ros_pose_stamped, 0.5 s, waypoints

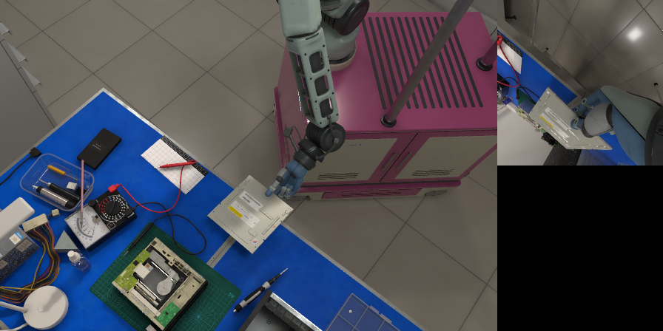R 535 526 57, 71 69 15, 11 10 -99, 0, tips 13 35 103, 20 43 105, 5 42 105, -9 36 47, -18 36 43. Camera 679 962 1098, -8 -45 -89, -100 7 6
pose: {position: {x: 0.5346, y: 0.5257, z: 0.0574}, orientation: {x: -0.603, y: 0.250, z: -0.295, w: 0.698}}
gripper: {position: 0.0000}
thumb: {thumb_x: 0.0132, thumb_y: 0.0353, thumb_z: 0.1033}
index: {index_x: 0.0198, index_y: 0.0428, index_z: 0.1047}
middle: {middle_x: 0.0050, middle_y: 0.0420, middle_z: 0.1048}
ring: {ring_x: -0.0088, ring_y: 0.0359, ring_z: 0.0468}
little: {little_x: -0.0184, little_y: 0.0356, little_z: 0.0427}

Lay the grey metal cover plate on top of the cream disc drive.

pose: {position: {x: 0.6838, y: 0.6231, z: 0.0806}, orientation: {x: -0.634, y: 0.252, z: -0.275, w: 0.677}}
thumb: {thumb_x: 0.0198, thumb_y: 0.0726, thumb_z: 0.0758}
index: {index_x: 0.0142, index_y: 0.0236, index_z: 0.0931}
middle: {middle_x: 0.0028, middle_y: 0.0220, middle_z: 0.0903}
ring: {ring_x: -0.0085, ring_y: 0.0357, ring_z: 0.0470}
little: {little_x: -0.0180, little_y: 0.0352, little_z: 0.0430}
